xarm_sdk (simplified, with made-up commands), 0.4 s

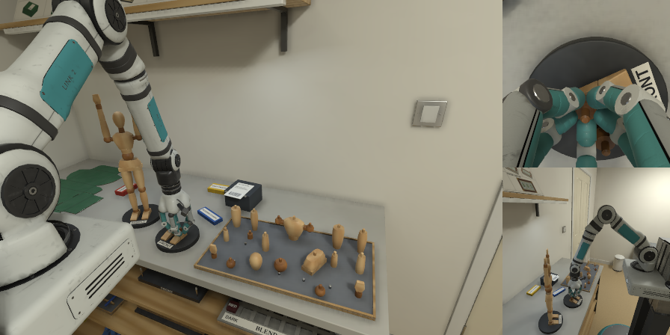R 509 45 46, 0 -3 -100, 8 100 -3, 14, tips 0 -15 146, 14 -5 147, 9 12 147, -9 13 147, -15 -5 147. Camera -141 -408 600, 88 26 -41, 26 -96 -4
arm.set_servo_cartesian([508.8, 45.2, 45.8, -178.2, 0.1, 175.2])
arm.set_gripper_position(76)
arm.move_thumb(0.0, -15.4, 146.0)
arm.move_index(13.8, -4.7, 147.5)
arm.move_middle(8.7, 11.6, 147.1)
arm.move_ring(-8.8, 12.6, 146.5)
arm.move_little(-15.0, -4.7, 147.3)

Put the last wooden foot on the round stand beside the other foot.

arm.set_servo_cartesian([508.7, 45.1, 47.1, -178.2, -0.1, 175.2])
arm.set_gripper_position(85)
arm.move_thumb(0.0, -16.3, 146.0)
arm.move_index(15.0, -4.7, 147.7)
arm.move_middle(9.0, 13.0, 147.5)
arm.move_ring(-8.9, 13.7, 146.7)
arm.move_little(-16.1, -4.7, 147.4)
